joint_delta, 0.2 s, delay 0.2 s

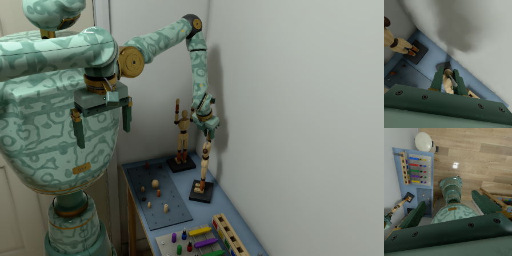R joints 123 17 -93 101 -94 109 -132, 348 -18 645, 0 0 -100, 0 -100 0, 110. L joints 17 110 -79 121 56 -50 -20, 130 597 304, -4 38 -92, 99 13 1, 22. Torso joints 515. Base. Camera 965 -336 1080, -61 60 -51, 67 74 7

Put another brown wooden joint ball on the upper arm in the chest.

R501499500498500501499500 L515568526573558471483500 T499 B500500500
